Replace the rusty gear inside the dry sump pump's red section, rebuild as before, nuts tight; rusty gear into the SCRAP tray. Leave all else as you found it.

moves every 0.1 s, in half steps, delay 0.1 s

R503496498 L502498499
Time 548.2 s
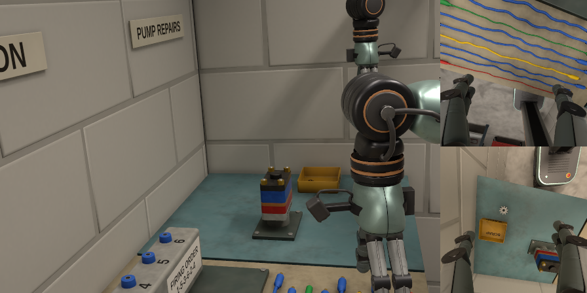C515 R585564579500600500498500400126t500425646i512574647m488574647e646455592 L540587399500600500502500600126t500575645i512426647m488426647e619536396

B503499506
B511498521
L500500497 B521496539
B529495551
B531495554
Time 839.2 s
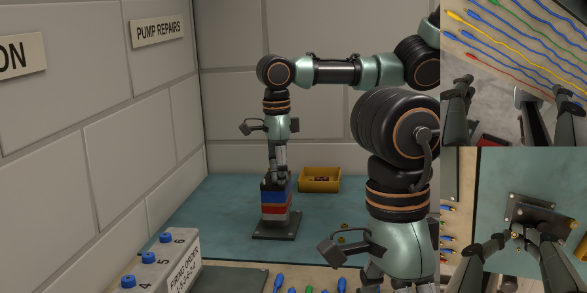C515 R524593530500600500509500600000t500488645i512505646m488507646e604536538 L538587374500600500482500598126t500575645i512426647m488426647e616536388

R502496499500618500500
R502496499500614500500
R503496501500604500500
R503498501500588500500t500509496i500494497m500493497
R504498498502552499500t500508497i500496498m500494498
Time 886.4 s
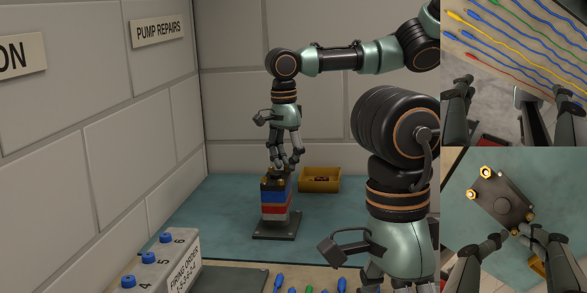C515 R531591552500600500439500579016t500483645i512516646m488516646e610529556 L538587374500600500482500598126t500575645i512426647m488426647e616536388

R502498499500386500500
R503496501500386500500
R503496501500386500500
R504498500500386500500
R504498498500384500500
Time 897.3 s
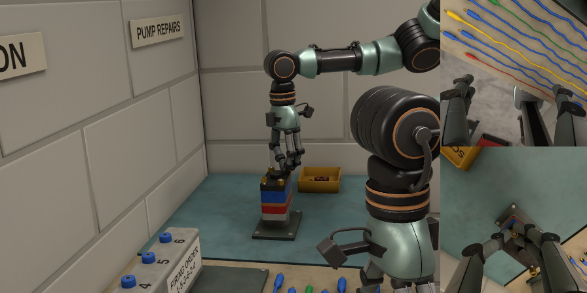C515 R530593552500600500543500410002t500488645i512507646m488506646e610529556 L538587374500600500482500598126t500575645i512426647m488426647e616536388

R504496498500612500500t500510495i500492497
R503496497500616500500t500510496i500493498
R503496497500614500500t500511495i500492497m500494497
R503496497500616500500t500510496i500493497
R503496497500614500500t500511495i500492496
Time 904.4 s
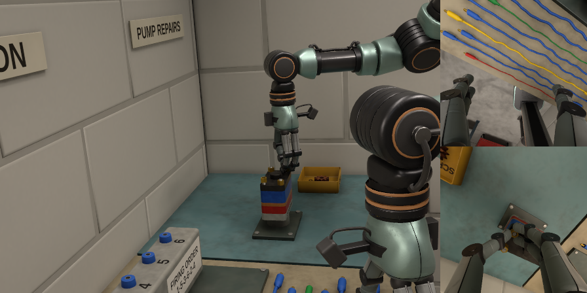C515 R530593552500600500519500402001t500488645i512507646m488507646e610529556 L538587374500600500482500598126t500575645i512426647m488426647e616536388

R503496497501616502500t500514494i500491496m500493497
R503496497500616500500
R502496495500618500500
R500496496500618500500m500492497
R500496496501618502500
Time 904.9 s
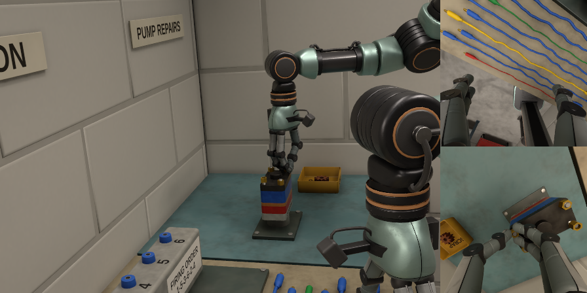C515 R531593552500600500422500437000t500489645i512507646m488507646e610529556 L538587374500600500482500598126t500575645i512426647m488426647e616536388

R500496496501616502500
R500496496501614502500
R498496496500616500500
R499496498500616500500
R499496498501616502500
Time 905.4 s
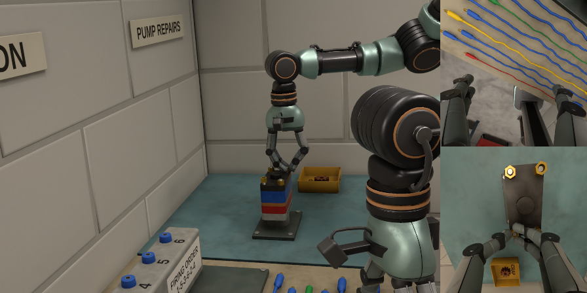C515 R531593552501600500408501539000t500489645i512506646m488506646e610529556 L538587374500600500482500598126t500575645i512426647m488426647e616536388

R499496498501616502500
R499496498501616502500
R497496499501618502500
R496498500501616502500
R489498500502616504500
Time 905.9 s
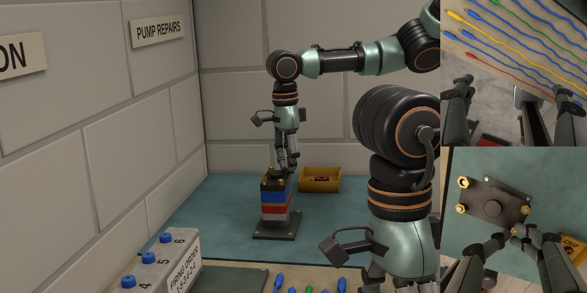C515 R532593552501600500490500600001t500487646i512510647m488500643e610529556 L538587374500600500482500598126t500575645i512426647m488426647e616536388

R485498500502618504500
R477498503502620506500
R482500504501618502500i500486495
R484500509502606504500
R488500512502590504500
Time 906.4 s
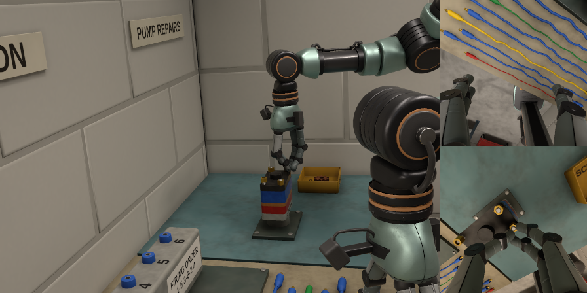C515 R532592550501600499582499557000t500494644i512512648m488501644e610530555 L538587373500600500482500598126t500575645i512426647m488426647e616536388

R493502514503552501500
hold
hold
hold
R498504510t500505498i500488495m500498499
R498502512501492502500t500502500i500496499m500499500
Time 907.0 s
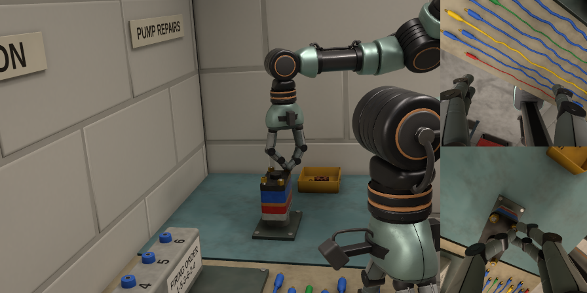C515 R530592550500600499596500527000t500496642i512513649m488502644e609529555 L538587373500600500482500598126t500575645i512426647m488426647e616536388

R500500509501462502500t500499500i500501500m500501500
R502500504500428500500t500498500i500503500m500502500
R503500501502404499500t500496500i500505500m500503500
R504500500502388499500t500495500i500506500m500505500
R505500502500384500500t500490502i500505499m500511502
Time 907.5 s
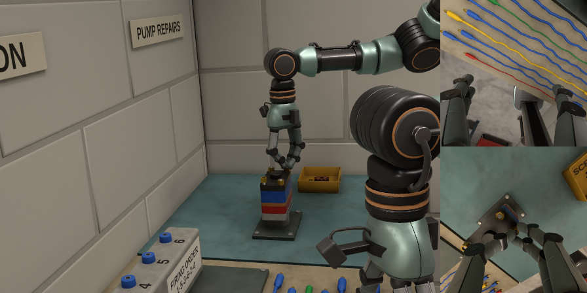C515 R530591551500600500575500566000t500494643i512514648m488503643e610529556 L538587374500600500482500598126t500575645i512426647m488426647e616536388

R504500500500384500500t500488503i500502499m500511503
R503498501500384500500t500489503i500499499
R502496499500386500500t500497501
R502496499500388500500t500501500
R504498498500386500500i500499499m500501500
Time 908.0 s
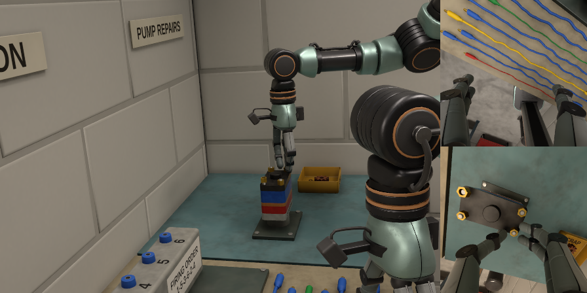C515 R530592552500600500478500597019t500480646i512517647m488515646e610529556 L538587374500600500482500598126t500575645i512426647m488426647e616536388

R504498498500384500500
R504498498500384500500t500501500
R503498501500386500500
R503498501500388500500
R503496501500388500500
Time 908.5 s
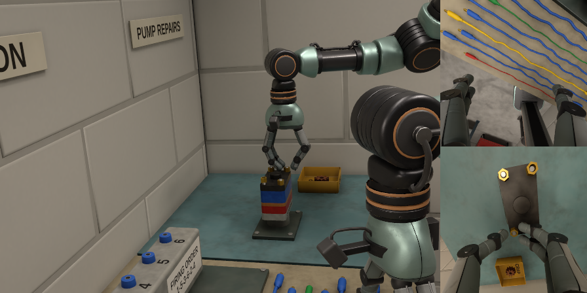C515 R530592552500600500404500527016t500483645i512516646m488515646e610529556 L538587374500600500482500598126t500575645i512426647m488426647e616536388

R502496499500388500500
R502498499500386500500
R502498499500386500500
R502498499500384500500
R502498499500384500500
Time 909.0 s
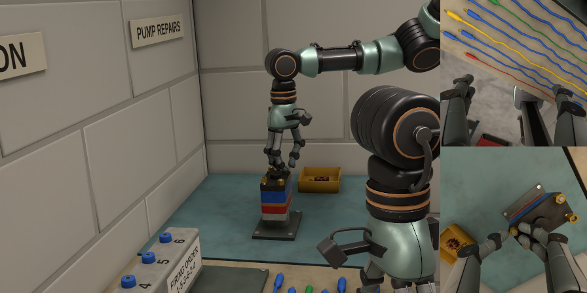C515 R530592552500600500429500430016t500483645i512516646m488515646e610529556 L538587374500600500482500598126t500575645i512426647m488426647e616536388

R502498499500384500500
R502496499500386500500
R502496499500384500500
R502496499500386500500
R502498499500400500500
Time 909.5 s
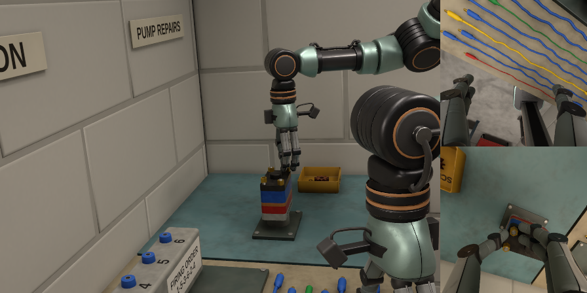C515 R530592552500600500528500404016t500483645i512516646m488515646e610529556 L538587374500600500482500598126t500575645i512426647m488426647e616536388

R502498499500414500500
R501502497500444500500
R502504499500470500500
R504502498500488500500
R504500498
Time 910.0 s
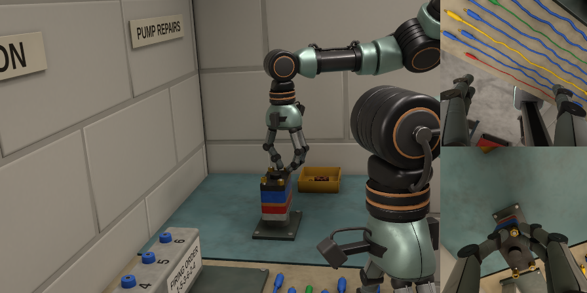C515 R530592552500600500581500441016t500483645i512516646m488515646e610529556 L538587374500600500482500598126t500575645i512426647m488426647e616536388

hold
hold
R502498499501488502500t500504500i500496500m500497500
R502498499501476502500t500505500m500496500
R504496498500482500500i500495500m500496500
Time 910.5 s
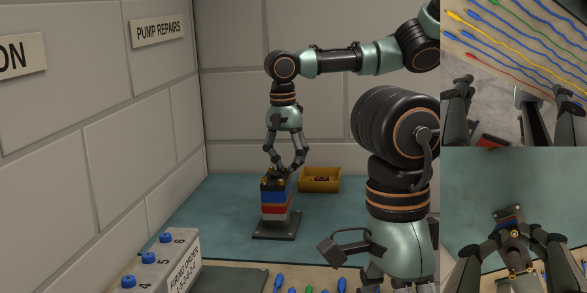C515 R530593552500600500585500447013t500485645i512514646m488514646e610529556 L538587374500600500482500598126t500575645i512426647m488426647e616536388

Rt500505500i500495500m500496500
R502498499500502500500t500499500i500495500m500496500
R502498499500510500500t500499500i500495500m500496500
R504498498500540500500t500499500i500499500m500496500
R504498498500572500500i500501500m500495500
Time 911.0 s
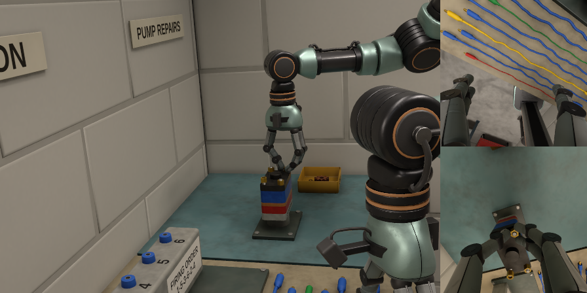C515 R530593552500600500584500446006t500486646i512509647m488509647e610529556 L538587374500600500482500598126t500575645i512426647m488426647e616536388

R502498499500594500500t500503499i500498499m500499499
R502498499500608500500t500508497i500494498m500497498
R502498499502612499500t500510496i500492497m500495497
R504498498500610500500t500511495i500491496m500493497
R503496497500610500500t500511495i500491496m500492497
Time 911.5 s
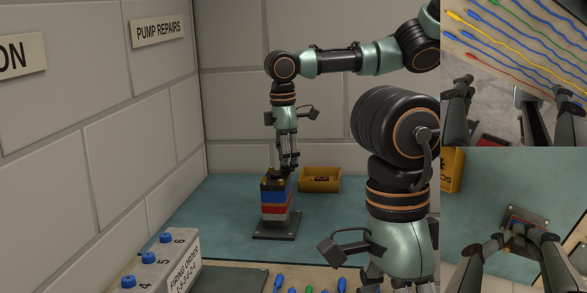C515 R530593552500600500508500400002t500488645i512507646m488507646e610529556 L538587374500600500482500598126t500575645i512426647m488426647e616536388

R503496497500614500500t500510496i500493497m500494497
R503496497501614502500t500511495i500492497m500493497
R503496497501614502500t500512495
R501496497500612500500
R501496497500612500500i500493497
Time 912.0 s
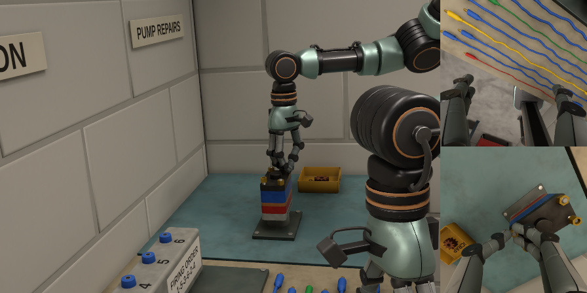C515 R531593552500600500418500443001t500488645i512506646m488506646e610529556 L538587374500600500482500598126t500575645i512426647m488426647e616536388

R501496497500614500500
R501496497500612500500
R501496497500612500500
R501496497501612502500
R501496497501614502500
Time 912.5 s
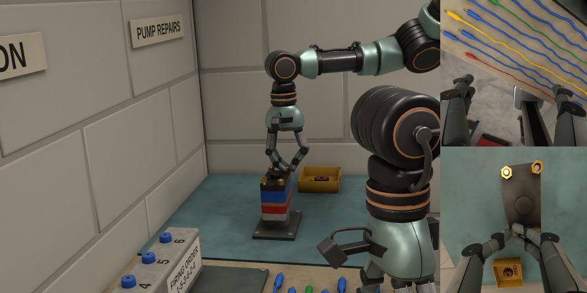C515 R531593552500600500410500543001t500488645i512506646m488506646e610529556 L538587374500600500482500598126t500575645i512426647m488426647e616536388

R499496498500612500500
R499496498500612500500
R499496498500616500500
R497498499501618502500
R490498498501622502500
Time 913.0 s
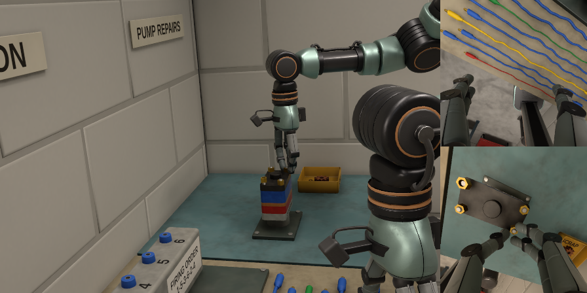C515 R532592552501600500503500600000t500489645i512509647m488500643e610529556 L539587374500600500482500598126t500575645i512426647m488426647e616536388

R490500498501620502500i500487495m500498499
R494502502503618501500i500486494
R502504504500614500500t500506498i500492497m500498500
R503504503500602500500
R505504502500584500500t500505498i500495498m500496499
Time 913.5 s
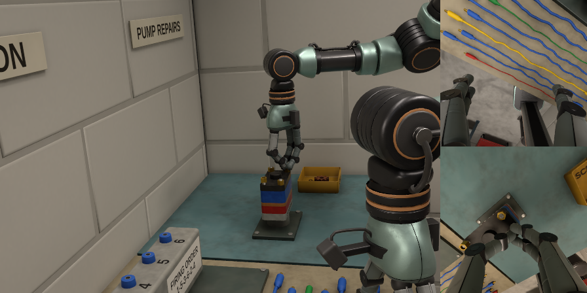C515 R529592551500600500584500555000t500495643i512502645m488502644e609529555 L538587374500600500482500598126t500575645i512426647m488426647e616536388

R507506501500548500500t500506497i500494497m500495498
R506506499500518500500t500507497m500494498
hold
hold
R506506499501498497500t500506497m500495498
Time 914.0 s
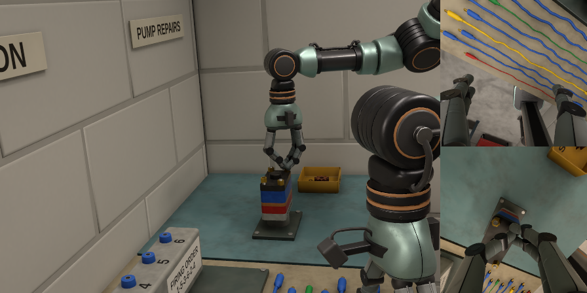C515 R529592552499600500596501527000t500495643i512501645m488503644e610529556 L538587374500600500482500598126t500575645i512426647m488426647e616536388

R506506499501496497500t500501499i500500499m500500499
R506504499t500493502i500510501m500509502
R506504499500498500500t500487503i500515502m500514503
R509500500t500488503i500516502m500515503
R512496502501498497500i500517503m500515503
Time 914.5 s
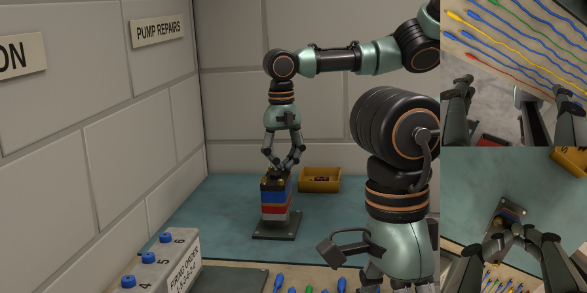C515 R529592551499600500596501529003t500487645i512506644m488506644e609529556 L538587374500600500482500598126t500575645i512426647m488426647e616536388

R514496503501498497500i500516504m500516504
Ri500513503m500513503
Ri500501501m500501501
Ri500496500m500496500
Ri500495499m500495499
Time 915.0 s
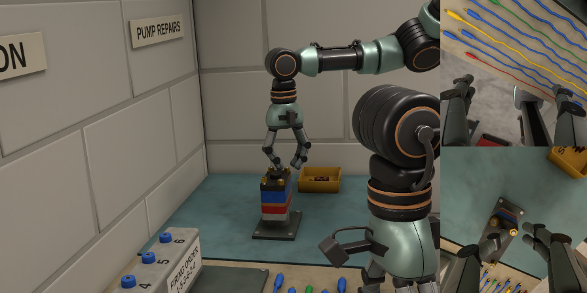C515 R530591552500600500596500529023t500482646i512521648m488521647e610529556 L538587374500600500482500598126t500575645i512426647m488426647e616536388

hold
hold
R504498498m500499500
hold
hold
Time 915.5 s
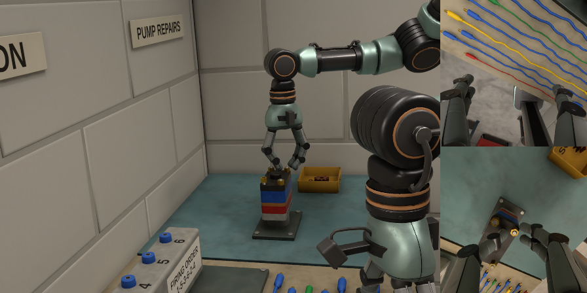C515 R530592552500600500596500530019t500482646i512518647m488517647e610529556 L538587374500600500482500598126t500575645i512426647m488426647e616536388

hold
R501486497t500501500i500498500m500499500
R501472497500496500500
R501464497500486500500
R501466497500470500500
R498478494500448500500
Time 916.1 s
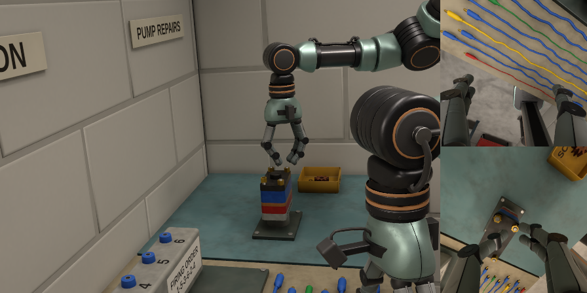C515 R530587551500600500594500534017t500483646i512516647m488516647e609528557 L538587374500600500482500598126t500575645i512426647m488426647e616536388

R496490491500428500500
R494498487500410500500
R492498486500392500500
R492498486500384500500
R494496485500384500500
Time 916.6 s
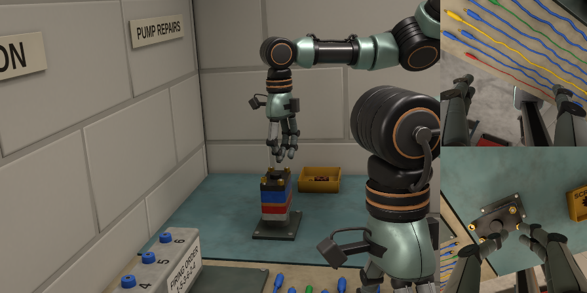C515 R528585549500600500548500588016t500483646i512516647m488516647e607528556 L538587374500600500482500598126t500575645i512426647m488426647e616536388

R494496485500382500500
R492498486500386500500
R492498486500382500500
R492498486500384500500
R492496486500384500500
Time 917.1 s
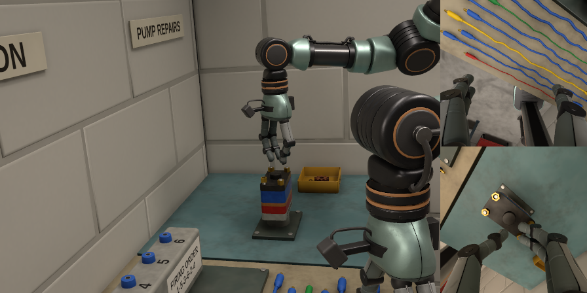C515 R525585546500600500446500584016t500483646i512516647m488516647e605530552 L538587374500600500482500598126t500575645i512426647m488426647e616536388

R492496486500384500500
R494498485500384500500
R492498486500384500500
R492496486500384500500
R494498485500384500500
